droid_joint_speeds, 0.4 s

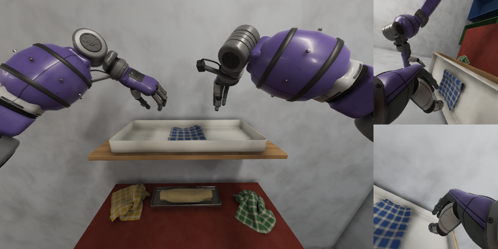R joints 123 31 -81 86 61 -85 62, 592 -117 525, 29 0 -96, 95 -15 29, 22, tips 15 28 124, 21 65 125, 4 65 125, -13 66 122. L joints 110 36 -56 73 -76 82 108, 563 119 526, 60 -12 -79, 20 98 0, 30, tips 15 -24 124, 21 -69 125, 4 -70 125, -12 -70 122. Torso joints 523. Base. Head 0 20. Camera 117 0 620, 94 0 -34, 0 -100 0

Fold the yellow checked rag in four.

[0.00, 0.00, 0.00, 0.00, 0.00, 0.00, 0.00, 0.76, 0.000, 0.000, 0.000, 0.000, 0.000, 0.000, 0.000, 0.000, 0.000, 0.000, 0.000, 0.000, -0.13, 0.58, 0.18, 0.83, 0.21, 0.02, 0.33, 0.68, 0.000, 0.000, 0.000, 0.000, 0.000, 0.000, 0.000, 0.000, 0.000, 0.000, 0.000, 0.000, 0.000, 0.000, 0.000, 0.000, 0.00, 0.00]
